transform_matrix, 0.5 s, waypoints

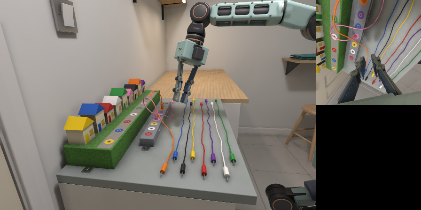R 620 31 126, 23 29 -93, -76 -54 -36, 21. Base. Camera 559 659 303, 21 -93 -31, -98 -21 -5
matrix: 0.602 -0.765 0.230 0.620 -0.793 -0.537 0.287 0.031 -0.096 -0.355 -0.930 0.126; gripper: 0.021
base: 0.000 0.000 0.000

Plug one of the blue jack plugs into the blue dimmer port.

matrix: 0.204 -0.975 0.094 0.617 -0.823 -0.118 0.555 0.115 -0.530 -0.190 -0.826 0.109
